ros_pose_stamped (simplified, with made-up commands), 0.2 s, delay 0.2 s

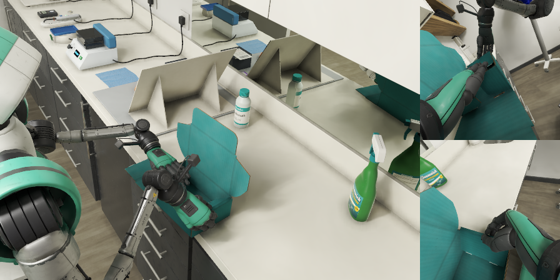R 482 -119 78, 61 37 -70, 16 -93 -34, 4, tips 24 38 123, 21 56 124, 4 58 124, -13 59 122, -26 57 110. L 453 100 6, -5 -47 -88, -11 88 -46, 27, tips 50 -106 74, 27 -143 97, 4 -153 102, -18 -145 97, -40 -124 84. Base. Camera -33 -843 956, 47 67 -58, 84 -54 5
right_pose: {position: {x: 0.4819, y: -0.1194, z: 0.0778}, orientation: {x: -0.922, y: -0.018, z: -0.336, w: 0.191}}
right_gripper: {position: 0.0038}
right_thumb: {thumb_x: 0.0237, thumb_y: 0.0381, thumb_z: 0.1232}
right_index: {index_x: 0.0207, index_y: 0.0555, index_z: 0.1242}
right_middle: {middle_x: 0.0045, middle_y: 0.0582, middle_z: 0.1243}
right_ring: {ring_x: -0.0128, ring_y: 0.0593, ring_z: 0.1219}
right_little: {little_x: -0.0259, little_y: 0.0574, little_z: 0.1098}
left_pose: {position: {x: 0.4531, y: 0.0996, z: 0.0056}, orientation: {x: 0.047, y: -0.968, z: 0.242, w: 0.039}}
left_gripper: {position: 0.0270}
left_thumb: {thumb_x: 0.0498, thumb_y: -0.1062, thumb_z: 0.0741}
left_index: {index_x: 0.0265, index_y: -0.1434, index_z: 0.0967}
left_middle: {middle_x: 0.0039, middle_y: -0.1529, middle_z: 0.1019}
left_ring: {ring_x: -0.0178, ring_y: -0.1448, ring_z: 0.0972}
left_little: {little_x: -0.0397, little_y: -0.1238, little_z: 0.0840}
base: {forward: 0.0000, left: 0.0000, turn_left: 0.000}

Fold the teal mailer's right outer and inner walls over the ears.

right_pose: {position: {x: 0.4779, y: -0.1142, z: 0.0566}, orientation: {x: -0.926, y: -0.016, z: -0.325, w: 0.190}}
right_gripper: {position: 0.0000}
right_thumb: {thumb_x: 0.0152, thumb_y: 0.0415, thumb_z: 0.1218}
right_index: {index_x: 0.0213, index_y: 0.0558, index_z: 0.1239}
right_middle: {middle_x: 0.0045, middle_y: 0.0577, middle_z: 0.1241}
right_ring: {ring_x: -0.0127, ring_y: 0.0579, ring_z: 0.1215}
right_little: {little_x: -0.0275, little_y: 0.0556, little_z: 0.1088}
left_pose: {position: {x: 0.4518, y: 0.1005, z: -0.0106}, orientation: {x: 0.045, y: -0.970, z: 0.236, w: 0.035}}
left_gripper: {position: 0.0332}
left_thumb: {thumb_x: 0.0558, thumb_y: -0.1002, thumb_z: 0.0791}
left_index: {index_x: 0.0263, index_y: -0.1433, index_z: 0.0968}
left_ring: {ring_x: -0.0179, ring_y: -0.1448, ring_z: 0.0971}
left_little: {little_x: -0.0397, little_y: -0.1228, little_z: 0.0850}
base: {forward: 0.0001, left: -0.0001, turn_left: 0.000}
